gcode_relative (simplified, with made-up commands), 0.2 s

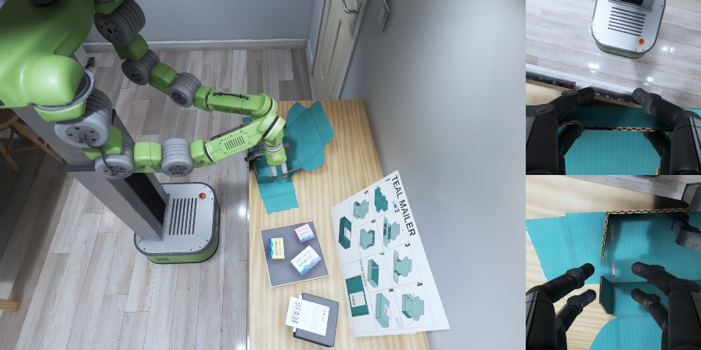R 562 -113 931, 12 3 -99, -19 98 0, 43, tips 19 -30 147, 18 30 147, -18 30 147, -18 -30 147. L 457 5 873, -24 -5 -97, -20 98 -1, 44, tips 19 30 146, 18 -30 146, -18 -30 147, -18 30 146. Base. Camera 495 -696 1867, 1 51 -86, 100 -3 -1

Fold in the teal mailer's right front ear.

T1 G91 G1 X1.6 Y-4.4 Z-19.0 A0.0 B0.0 C0.0 S35.4
T1 M100 (thumb) 0.0 2.7 0.0
T1 M100 (index) 0.0 -2.3 -0.1
T1 M100 (middle) 0.0 -2.2 -0.1
T1 M100 (ring) 0.0 2.3 -0.1
T2 G91 G1 X0.0 Y0.0 Z0.0 A0.0 B0.0 C0.0 S44.3
T2 M100 (thumb) -1.0 -0.3 1.0
